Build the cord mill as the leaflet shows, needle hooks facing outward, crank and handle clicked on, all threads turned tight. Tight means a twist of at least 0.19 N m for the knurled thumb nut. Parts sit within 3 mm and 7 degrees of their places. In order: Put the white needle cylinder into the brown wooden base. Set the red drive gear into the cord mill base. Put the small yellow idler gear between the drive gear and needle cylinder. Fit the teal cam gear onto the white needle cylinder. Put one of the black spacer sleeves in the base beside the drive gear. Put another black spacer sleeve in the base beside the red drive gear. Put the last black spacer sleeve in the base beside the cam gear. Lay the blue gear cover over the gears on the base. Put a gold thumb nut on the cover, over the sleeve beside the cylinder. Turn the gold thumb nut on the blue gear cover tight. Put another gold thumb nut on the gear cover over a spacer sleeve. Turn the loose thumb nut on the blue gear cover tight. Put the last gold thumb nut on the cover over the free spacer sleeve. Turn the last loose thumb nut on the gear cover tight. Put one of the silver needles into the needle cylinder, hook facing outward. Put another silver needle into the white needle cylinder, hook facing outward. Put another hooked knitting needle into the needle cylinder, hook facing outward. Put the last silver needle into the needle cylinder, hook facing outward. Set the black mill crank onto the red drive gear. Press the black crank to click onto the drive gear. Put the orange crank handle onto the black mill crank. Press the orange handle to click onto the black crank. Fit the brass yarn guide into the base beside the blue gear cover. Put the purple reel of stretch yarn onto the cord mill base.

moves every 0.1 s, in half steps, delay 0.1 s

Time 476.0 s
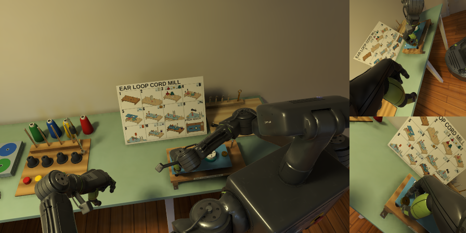C545 R495726399499600500470500595009t516531624i516563626m506545562r490543556l478542551e564681423 L436692351501600500439500420025t515481625i515426625m507456574r490459566l479461560e452653269

Rt500499500i501500500
Rt500497500i501502500
Rt500495500i500504500
R504498499t499494500i499505499m500499503r500499502l500499502
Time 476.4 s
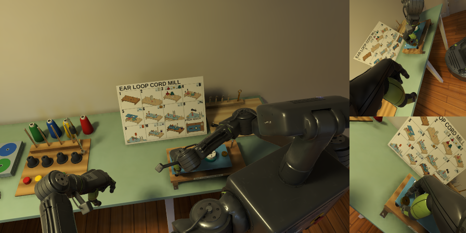C545 R495726399500600500470500595011t516529624i516566626m506545562r490543556l478542551e564681422 L436692351501600500440500420025t515481625i515426625m507456574r490459566l479461560e452653269

Ri499505499m500498507r500499504l500499503
Ri499502500m500498508r500497505l501497504
Rm500499507r500499506l501499505
Rm500500502
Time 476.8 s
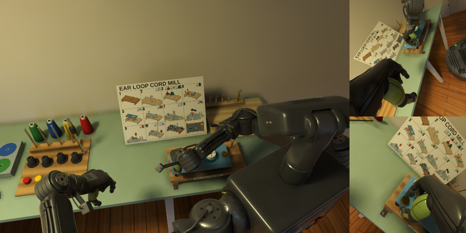C545 R495726399500600500469500595018t515524624i515571625m506543568r490541559l478540554e564681422 L436692351501600500440500420025t515481625i515426625m507456574r490459566l479461560e452653269

R502496500i500499500m500500502r500501503l500500503
R502494500500484500500m500500502r500500502
R502490500500460500500r500500502l500500502
R504488501500434500500m500500502e542470544
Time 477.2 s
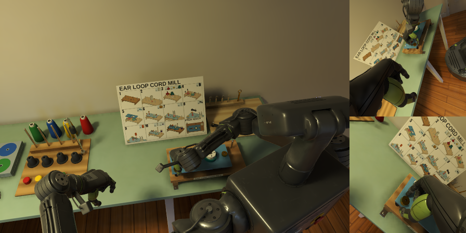C545 R495726399500600500465500594018t515523624i515571626m507543572r490541564l478539558e564680423 L435692351501600500440500420025t515481625i515426625m507456574r490459566l479461560e452653269

R504486501500412502500m500501502r500500501
R504488501500402502500
R504494499500398500500
R502496498500398500500e556472534
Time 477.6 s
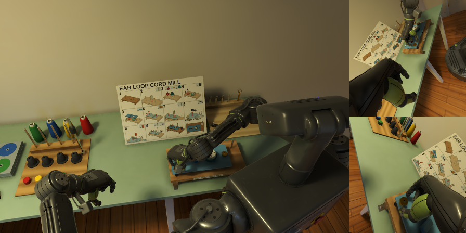C545 R495724399500600500419500558019t515523624i515570626m507543574r490540566l478539559e576675434 L436692351501600500439500420025t515481625i515426625m507456574r490459566l479461560e452653269

R500498498498400502500
R500496500498408502500e526460518
R502496500500418502500
R502496500500426502500
